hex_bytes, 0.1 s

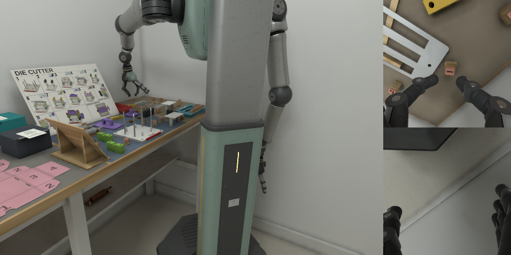R 390 774 1201, 5 100 2, -42 0 91, 126, tips 0 -75 145, 23 74 147, 0 74 147, -23 74 147. L -378 325 1529, 10 99 11, -100 9 3, 24, tips 0 22 145, 23 -102 129, 0 -20 147, -23 -100 131. Base. Camera 1207, 1 34 94, 100 -2 0

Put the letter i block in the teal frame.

8008008008008008000008008008008008008008008008008008008007F68038067EC8137E7CEC800800800800800800800800800800800800800800800
